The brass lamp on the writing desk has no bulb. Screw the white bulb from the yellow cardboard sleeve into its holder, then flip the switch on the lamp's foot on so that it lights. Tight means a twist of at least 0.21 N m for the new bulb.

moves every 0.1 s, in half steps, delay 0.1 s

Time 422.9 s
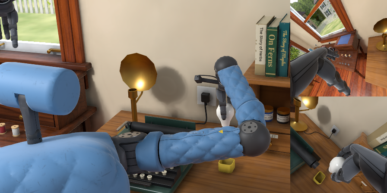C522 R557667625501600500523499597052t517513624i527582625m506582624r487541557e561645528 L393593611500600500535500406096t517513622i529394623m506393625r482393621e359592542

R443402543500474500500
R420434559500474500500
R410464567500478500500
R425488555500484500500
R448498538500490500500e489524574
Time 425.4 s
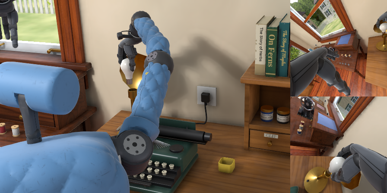C522 R472650703499600500450500587052t517513624i527582625m506582624r487542557e500623611 L393593611500600500535500406096t517513622i529394623m506393625r482393621e359592542

R497500505e476532520
R499498498500500500500e481520516
R500498494
hold
hold
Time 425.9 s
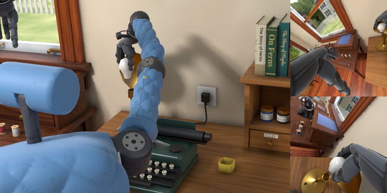C522 R472650705500600499450500587052t517513624i527582625m506582624r487542557e498627614 L393593611500600500535500406096t517513622i529394623m506393625r482393621e359592542

hold
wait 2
R498498491
hold
hold
R498496493
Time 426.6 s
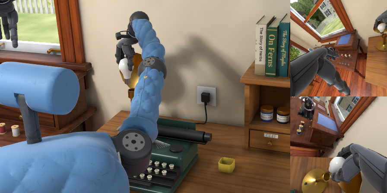C522 R472651705500600500450500587052t517513624i527582625m506582624r487542557e499627613 L393593611500600500535500406096t517513622i529394623m506393625r482393621e359592542

hold
hold
R502500492
R505504491
R506504491
R506504491
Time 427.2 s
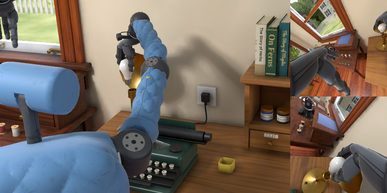C522 R473652704500600500450500587052t517513624i527582625m506582624r487542557e502627613 L393593611500600500535500406096t517513622i529394623m506393625r482393621e359592542

R505506491
R506506491
R506504491
R506504491
R506504491
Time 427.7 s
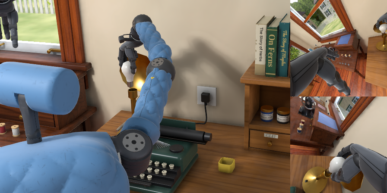C522 R474654703500600500450500587052t517513624i527582625m506582624r487542557e506627612 L393593611500600500535500406096t517513622i529394623m506393625r482393621e359592542

R504506493
R502506492
R502508492
R502506494
R501506496
